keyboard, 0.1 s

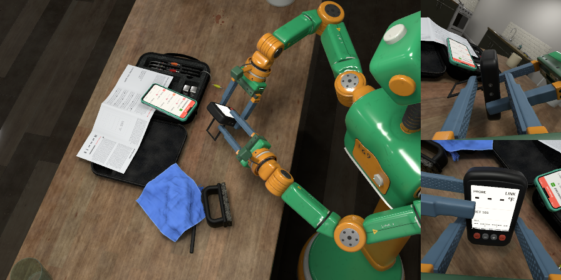R -23 1132 808, -48 82 -32, -56 0 83, 69. L -26 1104 767, -52 7 85, 64 -63 44, 41. Camera 2124, -6 84 54, 100 7 0

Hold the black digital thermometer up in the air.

R> x10 L> f1 x40
